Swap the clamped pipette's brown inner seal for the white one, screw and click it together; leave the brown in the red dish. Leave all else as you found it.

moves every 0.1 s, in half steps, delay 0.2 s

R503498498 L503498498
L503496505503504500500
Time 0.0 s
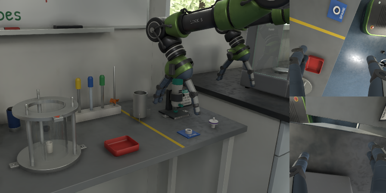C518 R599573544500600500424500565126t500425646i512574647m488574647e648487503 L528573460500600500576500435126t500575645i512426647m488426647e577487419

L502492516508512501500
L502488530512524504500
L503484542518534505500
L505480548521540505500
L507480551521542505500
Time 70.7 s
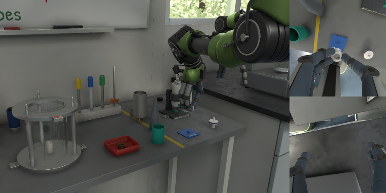C518 R598573551500600500451500587126t500425646i512574647m488574647e629486496 L544581485499600499572502569013t500516645i512486646m488484647e562513393

L497444520
L497444527
L494436551498502501500
L490430576
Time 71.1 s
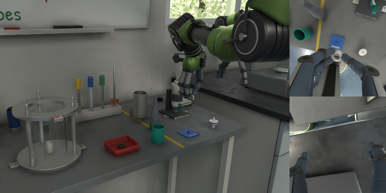C518 R598573551500600500451500587126t500425646i512574647m488574647e629486496 L543571487499600499572502569013t500516645i512486646m488484647e562513394

L485434604497504502500
L484444619
L483454632498504504500
L482460635
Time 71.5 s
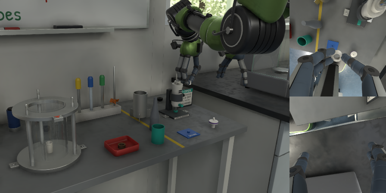C518 R598573551500600500451500587126t500425646i512574647m488574647e629486496 L541561500498600498573503568013t500516645i512486646m488484647e558511405

L482466635500504503500
L484476626500504503500
L487500592
L492524552
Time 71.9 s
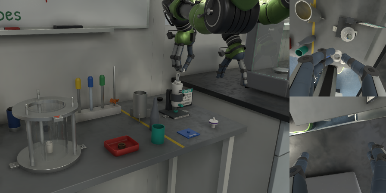C518 R598573551500600500451500587126t500425646i512574647m488574647e629487495 L538555525496600496575506566013t500516645i512486646m488484647e551499432

L495528518
L500518503
hold
hold
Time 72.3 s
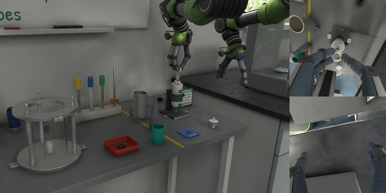C518 R598573551500600500451500587126t500425646i512574647m488574647e629487495 L537558532496600496575506566013t500516645i512486646m488484647e550494439

hold
hold
L500498497
hold
L499500496
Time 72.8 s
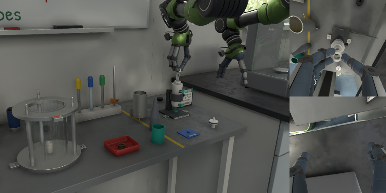C518 R598573551500600500451500587126t500425646i512574647m488574647e629487495 L537559532495600496575506566013t500516645i512486646m488484647e550494439

L499502496
L500506497
L500508497
L500508497
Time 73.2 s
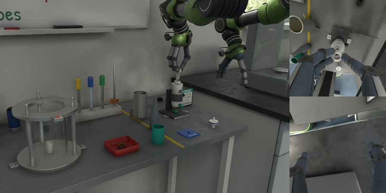C518 R598573551500600500451500587126t500425646i512574647m488574647e629487495 L536559532495600496575506566013t500516645i512486646m488484647e550494439

L502508496
L501508494
L501506494
L500504497
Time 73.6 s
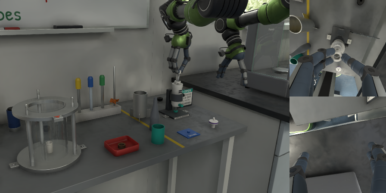C518 R598573551500600500451500587126t500425646i512574647m488574647e629487495 L537561532495600496575506566013t500516645i512486646m488484647e550494439

hold
Lt500491497i500509497m500512496
L500498497
hold
hold
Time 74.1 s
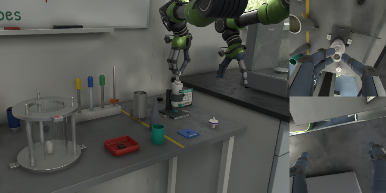C518 R598573551500600500451500587126t500425646i512574647m488574647e629487495 L537561532495600496575506566013t500516645i512486646m488485646e550494439

L500502497t500481492i500515494m500518492
L500506497t500470483i500524488m500527486
L500510497t500467480i500527486m500529484
L500516497t500468481
L500518497t500468481i500528485m500530484
L500522497t500466479i500530484m500532483
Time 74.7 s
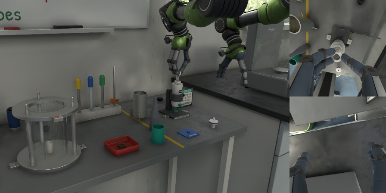C518 R598573551500600500451500587126t500425646i512574647m488574647e629487495 L537562532495600496575506566011t500514644i512487646m488486646e550494439

L500524497t500466478i500531483m500533482
L500528497
L500530497i500531482m500533481
L499532496t500463474i500532482m500533482
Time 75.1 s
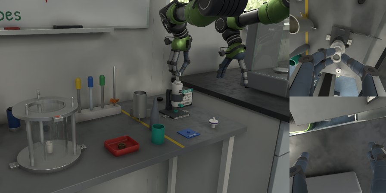C518 R598573550500600500451500587126t500425646i512574647m488574647e629486496 L537564532495600497575506566010t500513643i512487646m488485646e549493440

L499530496
L499528496
hold
hold
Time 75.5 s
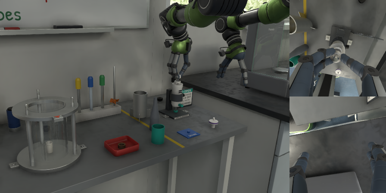C518 R598573551500600500451500587126t500425646i512574647m488574647e629486496 L537566532495600497575506566010t500512642i512486646m488484646e549492441

hold
Lt500465476i500533481m500535481
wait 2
L499508496
L499502496t500472483i500526487m500527487
Lt500490496i500510497m500510497
L499500496t500501500i500499500m500499500
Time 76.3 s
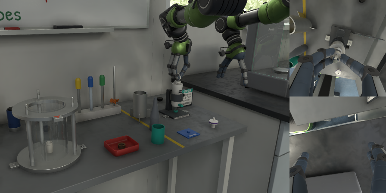C518 R598573551500600500451500587126t500425646i512574647m488574647e629486496 L537567532495600496575506566010t500512642i512486646m488484646e549493441

L498490494t500501500i500499500m500499500
L500482493
L498480494
hold
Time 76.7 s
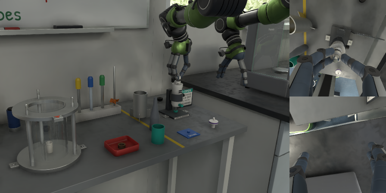C518 R598573551500600500451500587126t500425646i512574647m488574647e629487495 L537566532495600496575506566015t500516643i512484646m488482646e550493440

Lt500498499
Lt500502502i500503500m500503500
Lt500501503m500504501
hold
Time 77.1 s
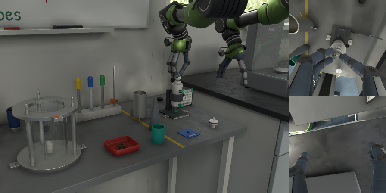C518 R598573551500600500451500587126t500425646i512574647m488574647e629487495 L536564531495600496575506566014t500514643i512484646m488483646e550494439

Lt500503501i500499500m500501500
Lt500497498i500503499m500503498
Lt500497498
Lt500494498i500505499m500504498
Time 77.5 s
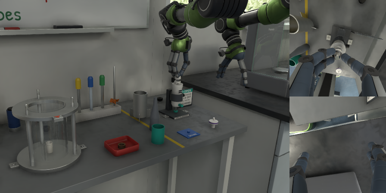C518 R598573551500600500451500587126t500425646i512574647m488574647e629487495 L536564531495600496575506566013t500517645i512486646m488486646e550494439

Lt500496499m500503499
hold
L500502497t500496499i500504499m500504499
L502508499t500495499m500505499
L502514499t500495498i500505498
L500520497t500494498i500506498m500506498
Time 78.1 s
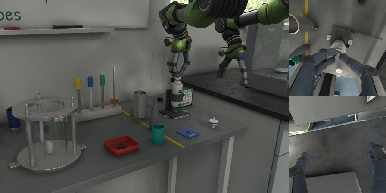C518 R598573551500600500451500587126t500425646i512574647m488574647e629487495 L536564531495600496575506566008t500513644i512489646m488488646e550494439

L500526497t500494498i500507497m500507497
L499532496t500494498i500508497m500508497
L499538496t500494498i500508497m500509497
L500536497t500494498i500508497
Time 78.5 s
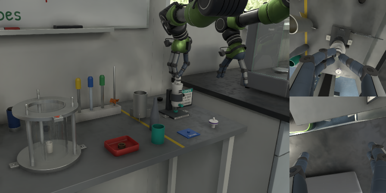C518 R598573550500600500451500587126t500425646i512574647m488574647e629486496 L536565532495600497575506566005t500510642i512489646m488487646e549493440

L500534497
L499538496t500493497i500510496m500511496
L499536496499500498500
L498536494t500492497i500512495m500513495
